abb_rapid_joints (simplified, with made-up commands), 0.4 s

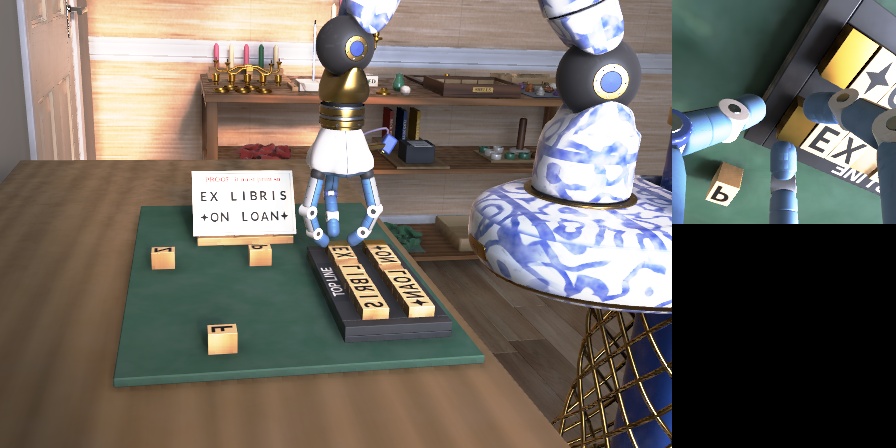R joints 12 25 15 126 -12 31 -78, 425 13 52, 0 1 -100, -1 100 1, 29, tips 0 -22 146, 20 11 146, -21 11 146. Torso joints 470. Base. Camera 624 927 377, -20 -93 -32, -98 20 5
MoveAbsJ [11.5,24.6,15.2,125.6,-11.6,31.1,-78.2], v10, fine, tool0;
g_MoveTo 29.1;
Set_thumb [0.0,-21.6,145.6];
Set_index [19.8,10.9,145.8];
Set_middle [-20.6,11.4,145.9];
Set_torso [470.1];
Set_base [0.0,0.0,0.0];

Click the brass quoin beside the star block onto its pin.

g_MoveTo 42.5;
Set_thumb [0.0,-29.3,146.6];
Set_index [24.8,13.9,146.8];
Set_middle [-25.6,14.8,146.8];
Set_base [-0.1,-0.1,0.0];
